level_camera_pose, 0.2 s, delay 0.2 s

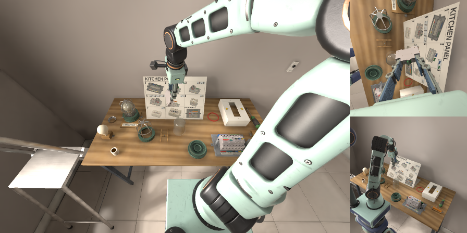R -15 385 485, -8 95 29, -24 -30 92, 43. Base. Head 0 50. Camera 687, 0 77 64, 100 0 0
R496596371492595529476470592043 B500500500 E500500

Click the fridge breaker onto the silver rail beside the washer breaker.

R516597365499597524479476595035
